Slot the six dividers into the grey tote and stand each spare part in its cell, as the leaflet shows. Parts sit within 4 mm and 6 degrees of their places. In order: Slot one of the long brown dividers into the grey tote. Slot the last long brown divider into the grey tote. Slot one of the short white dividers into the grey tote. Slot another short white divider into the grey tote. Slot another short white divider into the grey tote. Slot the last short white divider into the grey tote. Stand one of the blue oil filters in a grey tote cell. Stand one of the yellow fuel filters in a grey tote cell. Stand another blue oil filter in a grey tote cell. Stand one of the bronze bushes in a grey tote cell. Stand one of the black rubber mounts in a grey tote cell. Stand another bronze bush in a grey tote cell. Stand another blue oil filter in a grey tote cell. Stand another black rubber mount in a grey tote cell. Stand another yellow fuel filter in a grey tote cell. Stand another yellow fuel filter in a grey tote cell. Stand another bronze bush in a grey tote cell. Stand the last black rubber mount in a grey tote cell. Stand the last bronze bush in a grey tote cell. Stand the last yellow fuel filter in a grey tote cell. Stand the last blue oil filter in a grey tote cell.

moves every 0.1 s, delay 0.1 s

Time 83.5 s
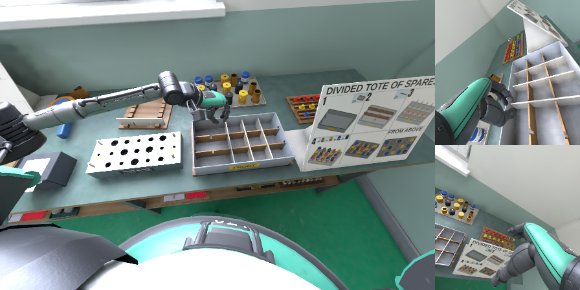C559 R591497316501600500514500599096t515488623i521606624m504606625r487607622l472604602e614484218 L501600342514599507419516444013t515467624i524439625m506439625r490460566l479461560e398551289 E508553

L485500518500480501500
L485500518500479501500
L484500518500479501500
L482501518500480501500
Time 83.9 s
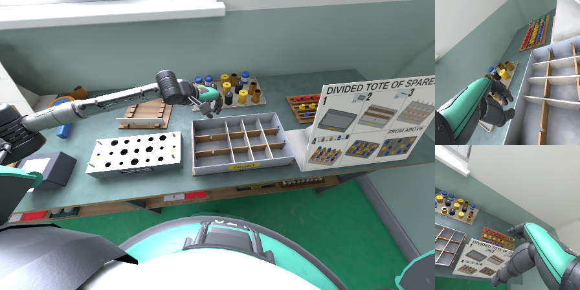C559 R591497316501600500514500599096t515488623i521606624m504606625r487607622l472604602e614484218 L495600350511599510437515423013t515467624i524439625m506439625r490460566l479461560e398552289 E508553

L480501518500480501500
L478501518499480501500
L476501518499480501500
L474500518499480501500
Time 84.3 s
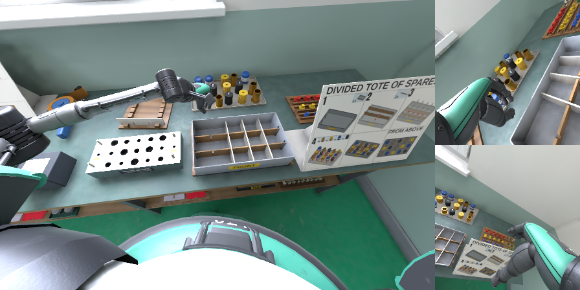C559 R591497316501600500514500599096t515488623i521606624m504606625r487607622l472604602e614484218 L487601357507599511462513409013t515467624i524439625m506439625r490460566l479461560e398553288 E508553

L470500517499480501500e499497501
L466500516499479501500e497496499
L459501515499479501500e494495496
L453501512498480501500
